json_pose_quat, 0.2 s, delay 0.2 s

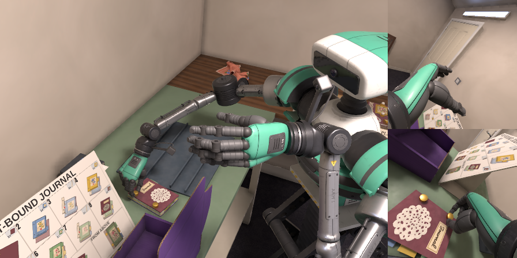R 575 -272 43, 1 -1 -100, 74 68 0, 5, tips 15 32 124, 16 61 125, 7 44 69, -10 40 61, -21 40 55. L 499 179 610, 73 -67 -11, -68 -70 -22, 96, tips 15 12 123, 21 -106 124, 4 -106 125, -13 -107 122, -28 -104 102. Base. Camera 708 705 979, -27 -79 -56, -96 28 6
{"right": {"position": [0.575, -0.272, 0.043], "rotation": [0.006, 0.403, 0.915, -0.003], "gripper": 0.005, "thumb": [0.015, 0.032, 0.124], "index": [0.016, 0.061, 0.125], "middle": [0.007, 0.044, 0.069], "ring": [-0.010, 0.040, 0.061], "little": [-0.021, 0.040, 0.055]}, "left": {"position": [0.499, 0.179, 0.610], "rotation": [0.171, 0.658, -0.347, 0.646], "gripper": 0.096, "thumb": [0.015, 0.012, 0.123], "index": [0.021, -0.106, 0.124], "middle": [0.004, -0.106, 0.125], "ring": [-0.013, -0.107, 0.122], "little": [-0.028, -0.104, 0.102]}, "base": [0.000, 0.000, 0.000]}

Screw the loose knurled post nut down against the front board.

{"right": {"position": [0.573, -0.270, 0.039], "rotation": [0.001, 0.671, 0.742, -0.002], "gripper": 0.000, "thumb": [0.017, 0.044, 0.120], "index": [0.017, 0.049, 0.121], "middle": [0.007, 0.044, 0.065], "ring": [-0.010, 0.041, 0.057], "little": [-0.021, 0.041, 0.053]}, "left": {"position": [0.500, 0.179, 0.610]}}
